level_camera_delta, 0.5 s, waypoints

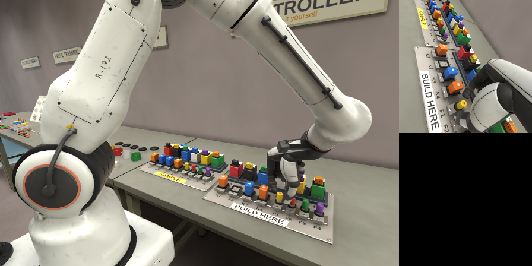R 227 345 518, -1 100 2, -20 -3 98, 21, tips 22 36 177, 22 96 178, 9 63 95, -14 58 84, -31 57 76. Base. Camera 1150, -1 28 96, 100 4 0

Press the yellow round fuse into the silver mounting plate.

R508477477499500499508t500496500i499505500m499500509r500500507l501499507 B500500500
